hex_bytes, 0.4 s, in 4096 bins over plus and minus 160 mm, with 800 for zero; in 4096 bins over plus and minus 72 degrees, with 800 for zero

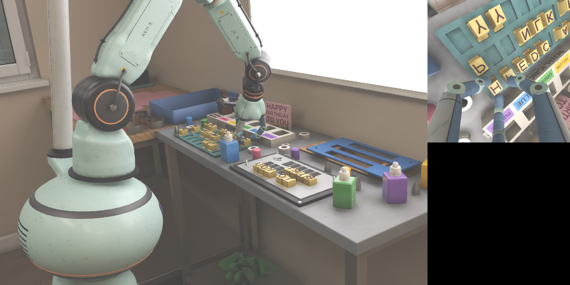R 59 434 1358, -19 91 36, 56 -20 81, 33, tips 0 -25 146, 21 12 147, -21 12 147. Base. Camera 471, -3 31 95, 100 9 0

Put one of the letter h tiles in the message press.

7F67FB81A800800800D198008437FF7BD7D77FF8467D5800800800800
